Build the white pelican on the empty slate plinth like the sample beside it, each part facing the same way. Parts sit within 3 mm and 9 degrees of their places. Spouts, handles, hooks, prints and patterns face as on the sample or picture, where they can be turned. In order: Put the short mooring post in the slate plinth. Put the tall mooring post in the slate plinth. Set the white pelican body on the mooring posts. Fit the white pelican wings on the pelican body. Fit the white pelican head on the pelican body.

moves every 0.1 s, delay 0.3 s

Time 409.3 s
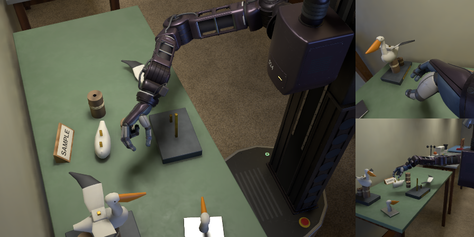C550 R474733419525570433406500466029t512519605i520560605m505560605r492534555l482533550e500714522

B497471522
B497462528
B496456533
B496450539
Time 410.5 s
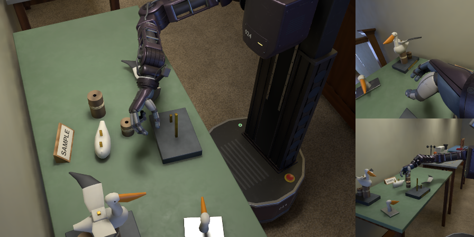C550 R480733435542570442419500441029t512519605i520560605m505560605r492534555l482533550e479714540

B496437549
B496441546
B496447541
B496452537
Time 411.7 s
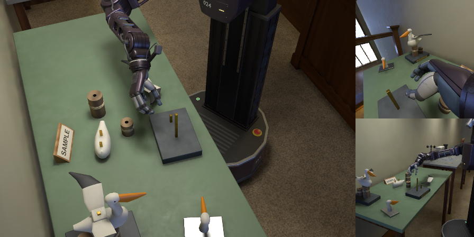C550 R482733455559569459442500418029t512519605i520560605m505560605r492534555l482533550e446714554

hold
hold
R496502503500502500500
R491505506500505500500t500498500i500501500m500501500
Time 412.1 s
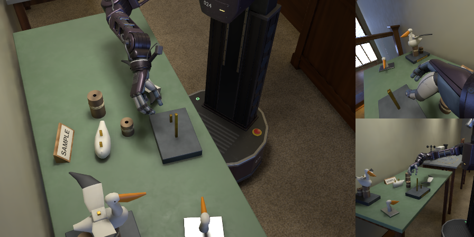C550 R482733454559570459442500418029t512519605i520560605m505560605r492534555l482533550e445714554

R484508510500509500500
R479511513500511500500t500495500i500504500m500504500
R473513516500513500500
R469516519500515501500t500495500i500505500m500505500
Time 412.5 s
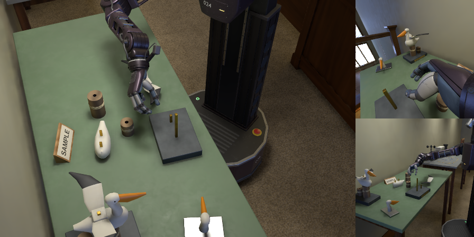C550 R479734456557569456439500421031t512518605i520561605m505561605r492534555l482533550e444715556

R468516519500516501500t500494500i500506500m500507500
R469515518500516500500m500505500e496510521
R473514515500514500500t501492500i500508500m500508500e496507519
R479511513500511500500t501495500i500505500m500504500
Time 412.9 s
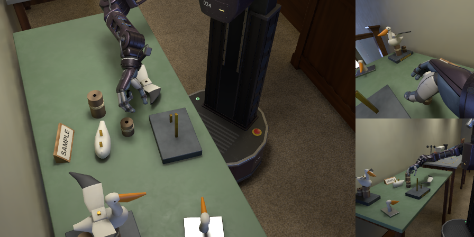C550 R467740463547570446424500435041t512513605i520566605m505566605r492534555l482533550e442720564

R485509510500508501500t500493500i500507500m500507500
R490505506500505501500
R495502503500503500500
R499500501
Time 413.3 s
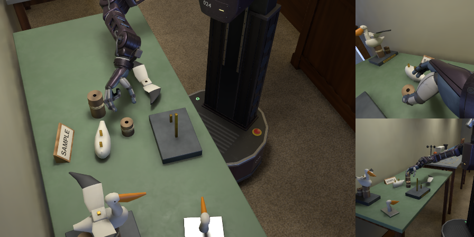C550 R456745468537569438414500448055t513506605i520573606m505573605r492534555l482533550e441723572

hold
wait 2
R504506496m500499500
R506514492t501506500i500498500m500496500r500500499
R508520489t500502500m500498500r499500500
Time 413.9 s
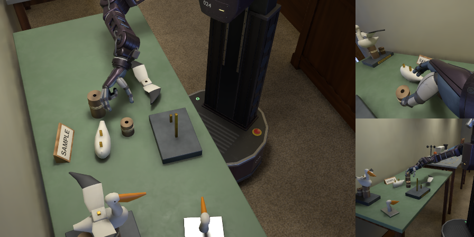C550 R453747469534569436412500453064t512501605i520577606m505578605r492534555l482533550e441724573

R508522488t501508500i499496500m500495500r500500499l500500499
R507522488t500500499i500498500m500499500r500500501l500500501
R507521489t500507500i500497500m500496500r500500499l500500499
R506517491t500498500i500499500m500501500r500500501l500500501
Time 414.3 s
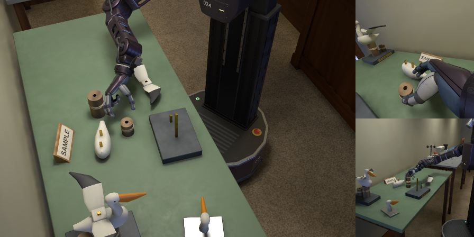C550 R455753466534570437412500453058t513505605i520576606m505575605r492534555l482533550e443727571

R505514493t500498500m500501500e506504494
R503507496
hold
hold
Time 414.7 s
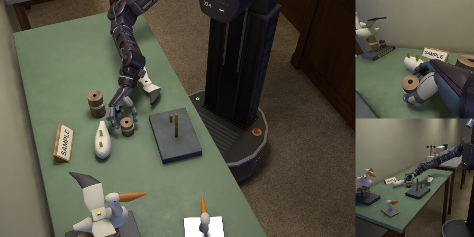C550 R457761462534570437412500453053t513508605i520573606m505573605r492534555l482533550e447732567

Rt500506500i500495500m500494500
Rt500512500i500489500m500488500
Rt500512500i500489500m500488500
Rt500504500i500499500m500498500r500500499l500500499
Rt501513498i500496499m500495499r500500498l500500498
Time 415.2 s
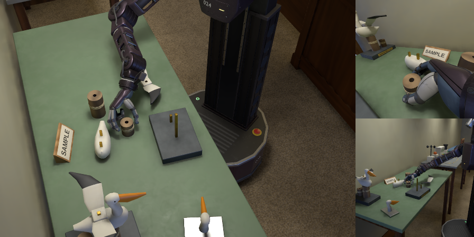C550 R458762461534569437412500453050t513508604i520570606m505570605r492534556l482533550e448732566

Rt502524494i499491498m500490497r500500497
Rt502528491i499487497m499486495l501500498
Ri499487497r500500498l501500498
Rt502528491i499484497m499483495r500500498
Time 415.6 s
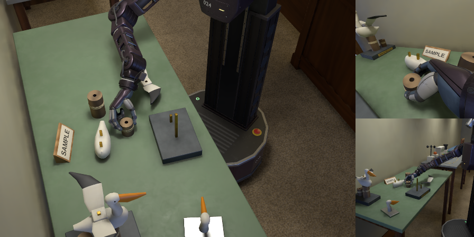C550 R458762461534569437412500453036t513516604i520564605m505565605r492534555l482533549e448732566

Rr500500498l500500498
Rm500484495r500500498l500500498
R502498500t502527492i499487497m500486496r500500498
R502491500t501524494i499489498m500488497r500500498l500501498
R503483500500499501500t501521495i499490498m500489497r500500498
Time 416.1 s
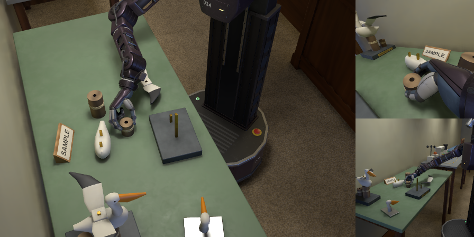C550 R458762461534569437412500453035t513517604i520563605m505564605r492534552l483533547e448732566

R509477501500496501500t501519495i499491498m500490497r500501498
R519475503500492500500t501518496i499492499l500501499
R531475504500487500500t501517496m500491497
R540477506500483500500t502522495i499490498m499489497r499501499l500501499
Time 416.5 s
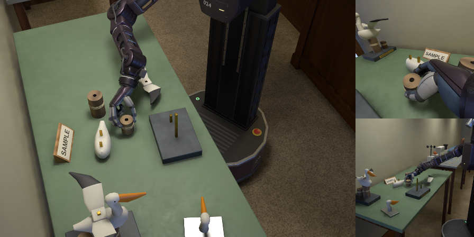C550 R458758461534570437412499452035t512516605i520563605m505564605r492534549l482534544e447731566

R544478506500481500500t502523494i499489498m499488497e493485496
R545478506500481500500t502524493i499489497e494484494
R545478506500481500500m500488496r500501499e496485492
R542481505500482500500e499487490
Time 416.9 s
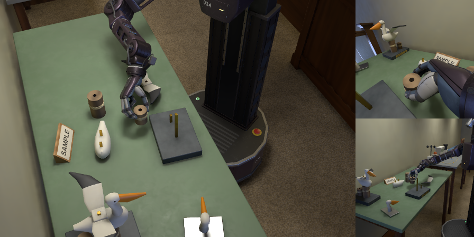C550 R472748463546570445423499436035t513516605i520563605m505564605r492535547l482535543e445727566

R533490504500486500500t502525493i499488498m500487496e500492492
R523500502500491500500t502527492i499487498m499486496
R512509502500495500500
R505512501t502526492i498488497
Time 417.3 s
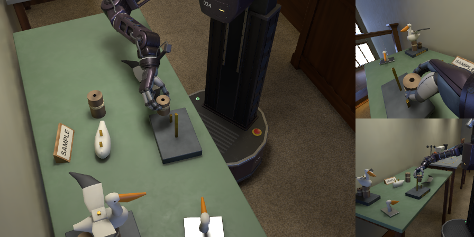C550 R489740466558570458442499419035t513516604i520563605m506564605r491536547l482535543e443721562

R502509500t502525493i498489497m500487496
Rt502523494i499489498m500488497
R501500500i499490498
hold
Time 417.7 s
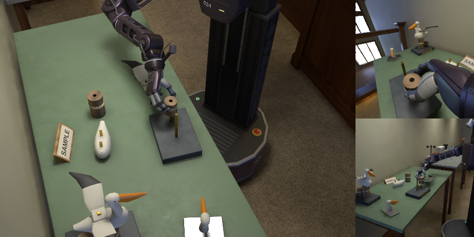C550 R494744467560570462447499415035t513516604i520563605m505563605r492536547l482535543e444722561

R501500500t502522494
R501503500501500500500
R501506499502500501500
R501507499
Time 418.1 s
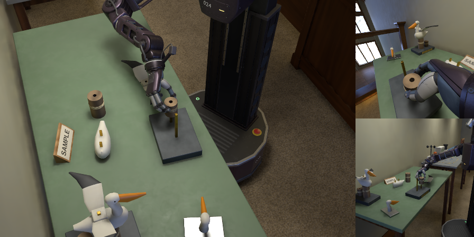C550 R494744467560570462447499415035t513516605i519563605m505564605r492536547l482535543e444722561

R501507500t502523494i500489498m500488496
R501507500
R501506500
R502504500
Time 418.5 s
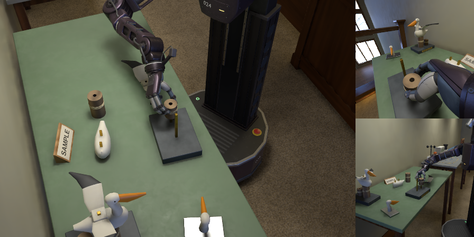C550 R493746467560571463447500415035t513516604i519563605m505564605r492536547l482535543e445723561

hold
hold
R501499500
R501500500
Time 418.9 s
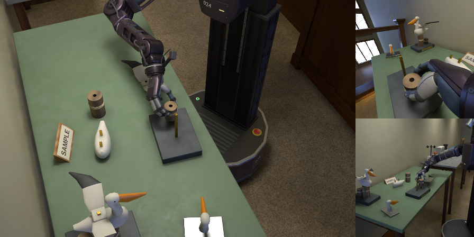C550 R493749467560571463447500415035t513516605i520563605m506564605r492536547l482535543e445724561

R501505500
R501510500t501522494i499490498
R501512500
R501511500
R501509500
R502508500
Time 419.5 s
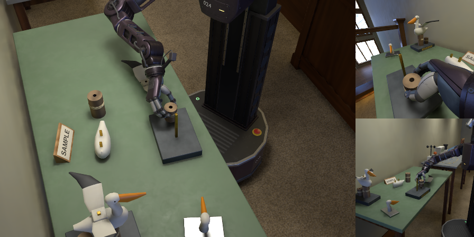C550 R493750467560571463447500415035t513516605i520563605m506564605r492536547l482535543e446725562

R502505500
hold
hold
hold
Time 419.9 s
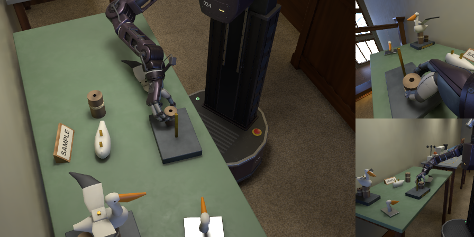C550 R493755467560571463447500415035t513516604i520563605m506564605r492536547l482535543e447728562

hold
R500500500
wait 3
Rt501518496i499492499m499491498
Rt500506499i500497499m500497499
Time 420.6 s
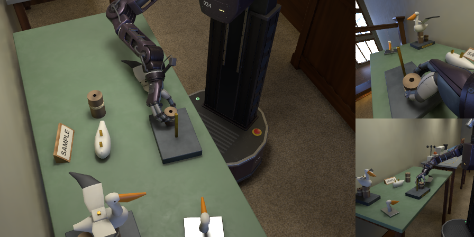C550 R493755467560571463447500415035t513516604i520563605m506563605r492536547l482535543e447728563

Rt500499500i500501500m500501500
Rt500497500i500503500m500503500
Rt500495500i500505500m500505500
Rt500489500i500510500m500510500r500499503l500498502
R502500499t500492500i500507500m500506500l500499502
Rt500496500r500499506l500498505
R501500500r500499503l501499503
hold
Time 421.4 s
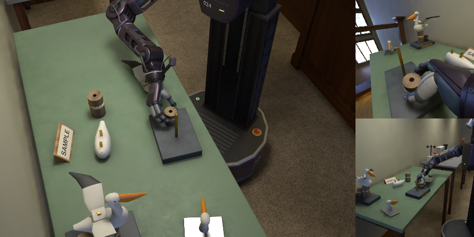C550 R493756467560571463447500415048t513509605i520569605m506570605r492536547l482535543e447728563

Rr500500502l500500501
Rl500500501
Rl500500501
R501498500t500499500i500501500m500501500r500500502l500500501
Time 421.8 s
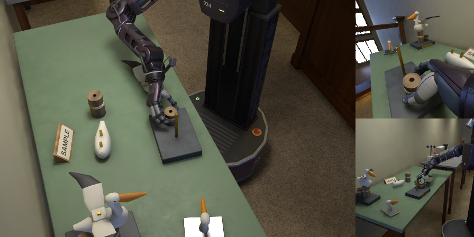C550 R493756467560571463447500415056t513505605i520573605m506573605r492534553l482533548e447728562

R498492502l500500501
R494484505t500498500i500503500m500503500l500500501e491486504
R489474508t500498500l501500501
R485469510t500497500i500503500m500503500
R480471512500502500500
R474476513500504499500
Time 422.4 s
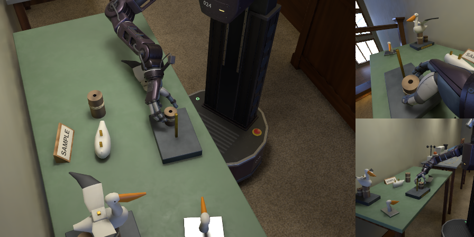C550 R492753467560571463447500415058t513504605i520574605m506574605r492534555l482533549e445726563

R463486515499508498500
R454494517498511498500
R448499519498513498500e489495536
R447500520498513498500t500498500i499501500m500502500e491494535
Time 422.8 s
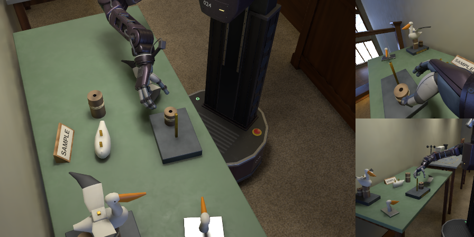C550 R483741472559571461445500417063t513502605i520577605m506577605r492534555l482533550e439718569

R447500519498514498500e494496534
R448500519498514498500t500498500i500503500m500502500e496496531
R448500519498514498500i500502500e497495528
R450499518497513498500t500498500i500502500m500502500e498495525
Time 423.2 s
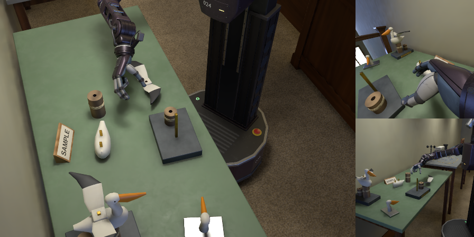C550 R465740478554568451433500426063t513501605i520577605m506577605r492534555l482533550e435716583

R456499516497512499500
R463500514498510499500i500502500
R473500510499507499500i500501500
R482500506499505500500
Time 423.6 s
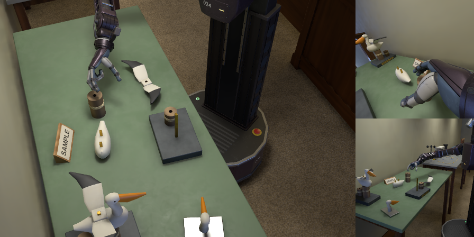C550 R442739485546564439420500440068t513499605i520580605m506579605r492534555l482533550e433714595

R491500503
R498499501500501500500
hold
hold
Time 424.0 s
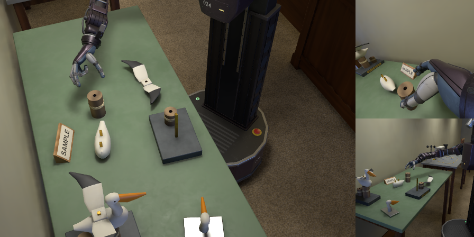C550 R426739490538562431412500452071t513498605i520581605m506581605r492534555l482533550e433713599

hold
hold
R503506496i500499500
R505513492500501501500
R507518488t500508501i500496501m499496500
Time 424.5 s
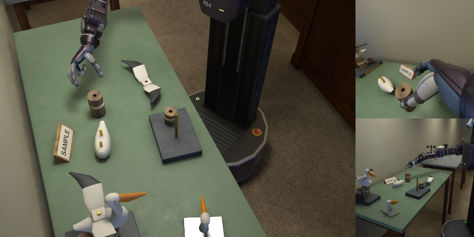C550 R426739491538562431412500452071t513498605i520581605m506581605r492534555l482533550e433713600

R508520487t500503500i500497500m499497500
R508521487t500508501i500496501m500496500r500500499
R508520488t500499499i500499499m500499500r500499500
R507516490t500506500i500498500m500495500r500500499
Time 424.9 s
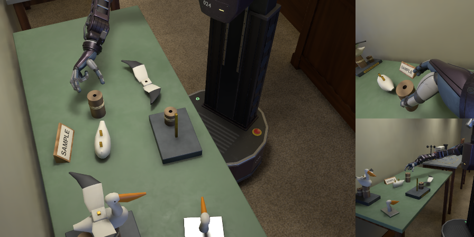C550 R427744488537562431412500453069t513499605i520580606m506580605r492534555l482533550e434717597

R505512492t500497499i500501499m500501500r500500501
R503507496i500501500
hold
Rm500501500
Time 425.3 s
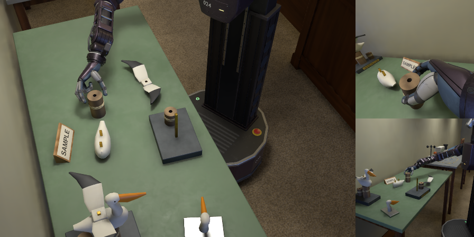C550 R430752483537562431412500453060t513504605i520576605m505576605r492534555l482533550e437723592

Rt500506500i500494500m500494500
Rt500513500i500489500m500488500
Ri500489500m500488500
Ri500497500m500497500r500500499
Rt501517497i499494499m500493498r500500497l500500498
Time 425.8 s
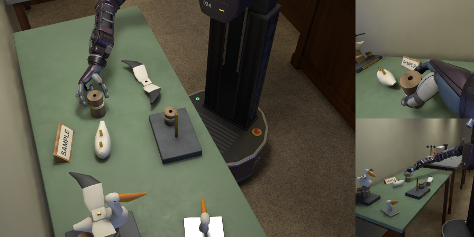C550 R430754482537562431412500453061t513502604i520576605m505576605r492534556l482533550e437724591

Rt502528493i499488498m500488496
Rt502529493i499486498m500486496
Rt502529492i499483497m500483496r500500498l501500498
Rr500500498
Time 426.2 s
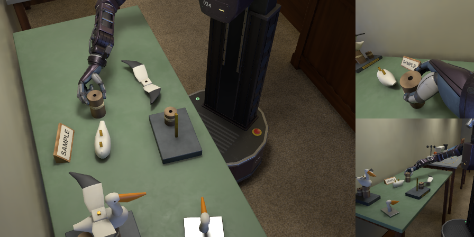C550 R430754482537562431412500453044t513512604i520568605m505568605r492534555l482533549e437724591

Ri498485497m499484496r500500498l501500498
Rt502526494i498487498m499486497r500500498l500500498
R501498500t501522496i499489499m500489498r500500498
R501491499t501519496i499491499m500490498r500500498l500500498
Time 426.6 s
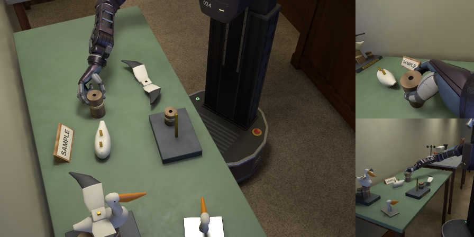C550 R430754482537562431412500453042t513513604i520567605m506568605r492534552l483533547e437724591

R503482498t501517497i499492499m500491498r500501498e495489500
R511475495500498500500t501515497i499493499m500492498l500501499
R521472491500495500500t501516497i499492499m500491498
R533471485500492500500t502520496i499490498m500489497r499501499
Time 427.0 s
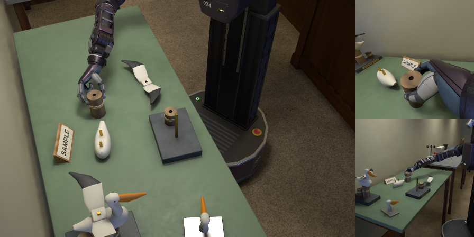C550 R430753482537562431412500453043t512513605i520567605m505568605r492534550l482533545e437723591

R542473480500490501500t502526494i499487498m500486497l500501499
R547474478500490501500t503529493i499486498m500485496
R548474477500490500500r500501499e502491471
R548474478501489500500t503528493e503488469
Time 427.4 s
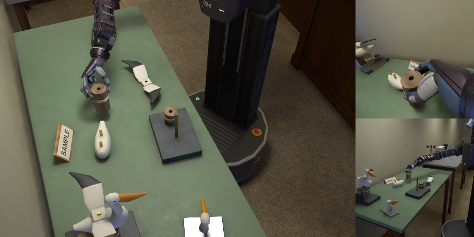C550 R438742478541562433415500448043t512512604i520567605m505568605r492535548l482534544e435719587

R548473478501489500500t502526494i499488498m500487497e505488467
R547474478500489501500t502523494i499489498m500488497e507487466
R548474477500489501500t502521496i499490499m500489498
R548474477500489500500t502520496i499491499m500490498
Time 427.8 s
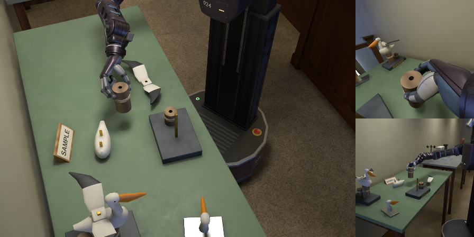C550 R458732469550563440423500436042t513513604i520566605m505567605r491536547l482535543e436715575

R548473478500490500500t502519497
R547474478500490500500t502518497i499491499
R544477480500490501500i499492499
R535486484500492501500e515486474
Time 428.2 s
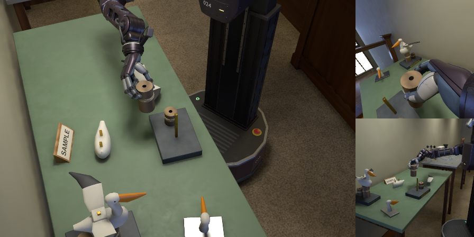C550 R477721460558563449434500425043t513512604i520567605m505568605r491536547l482535543e440710561

R524497489500495500500t501521496i499490499m499489498
R513507495t502523495i499489498m499488497
R506511498500499500500t502524494
R502508500t502524495m500488497
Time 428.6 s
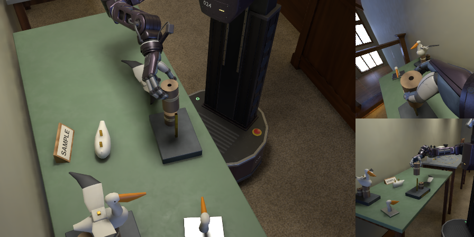C550 R493713453564564457444499417043t513512604i520567605m506568605r491536547l482535543e447705548

hold
hold
Rt501522495m500489497
R501500500t501521496i499491499
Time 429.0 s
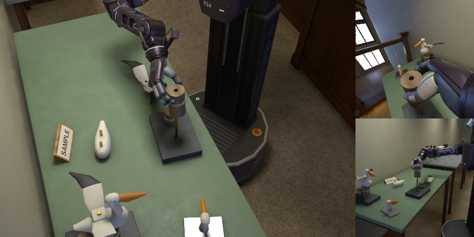C550 R498716451565564459447500415042t513513604i520567605m505567605r491536547l482535543e449706546

R501502501501500502500t501520496m500490498
R501504501501500504500
R502504501501500504500
R502504501
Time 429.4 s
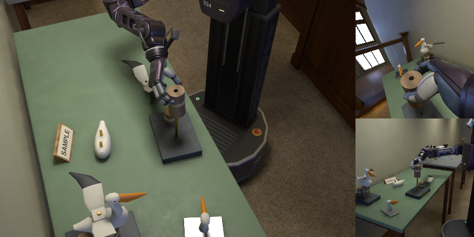C550 R498716451565564459447500415042t513512604i520567605m505567605r491536547l482535543e449706546

R502505501501500501500
R501506500
R501505500
R501505500
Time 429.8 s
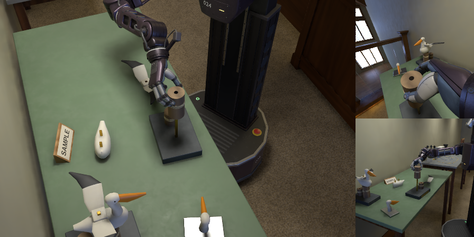C550 R498718451562567460447499415042t513512604i520567605m505568605r491536547l482535543e449706545

hold
hold
hold
hold
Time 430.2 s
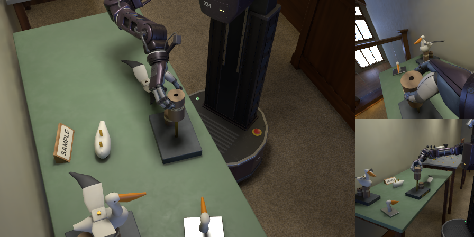C550 R498721451562568461447499415042t513512604i520567605m505568605r491536547l482535543e450707546

hold
R502499501
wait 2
R501499501
hold
R501500500
R502506500
R502514500
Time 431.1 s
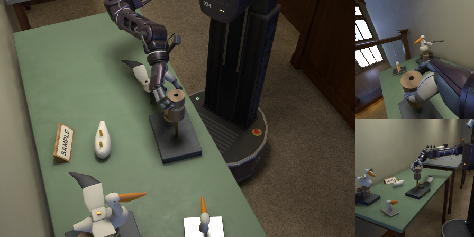C550 R498721451562568461447499415042t513512604i520567605m505568605r491536547l482535543e450708546

R502522501
R501526501
R501528501
R501528500e503513503
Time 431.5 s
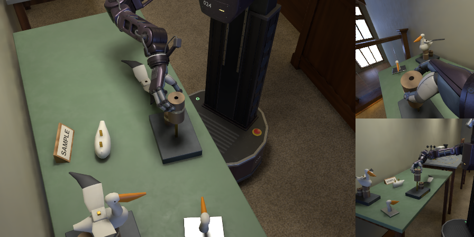C550 R498724451562568461447499415042t513512604i520567605m505568605r492536547l482535543e450709546

R502527500500500501500
R501525500
R502521501
R502517501
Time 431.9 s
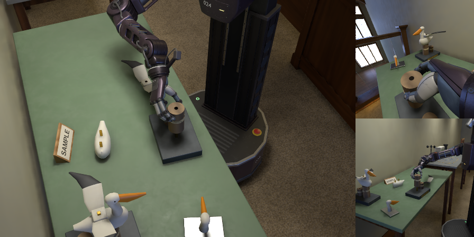C550 R498735451562568461447499415043t513512604i520567605m505568605r491536547l482535543e451716548

R501512500
R501509500t501521496i499489499m501489498
R501505500
hold
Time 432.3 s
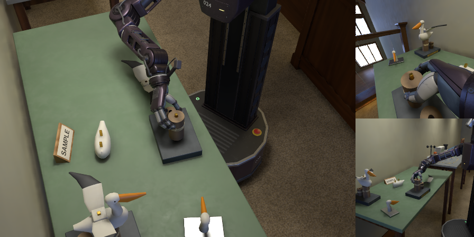C550 R498745451562568461447499415042t513513604i520567605m505568605r492536547l482535543e452721549

hold
Rt501516497i499492499m500491498
Rt500505500i499497500m500497500
Rt500499500i500501500m500501500
Rt500497500i500503500m500503500
Rt500496500i500505500m500505500
Rt500489500i500511500m500511500r500500503l500500502
